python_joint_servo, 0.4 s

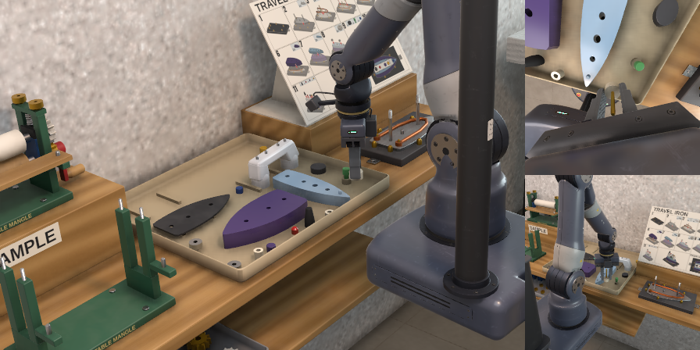R joints 1 17 122 0 41 -40, 333 -7 67, 0 -1 -100, 63 -77 0, 27. Torso joints 512. Base. Camera -758 1189 850, 68 -59 -44, -68 -73 -8
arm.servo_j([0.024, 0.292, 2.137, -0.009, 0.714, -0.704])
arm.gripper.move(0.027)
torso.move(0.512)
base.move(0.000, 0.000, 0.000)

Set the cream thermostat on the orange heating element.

arm.servo_j([0.179, 0.242, 2.146, -0.008, 0.755, -0.850])
arm.gripper.move(0.016)
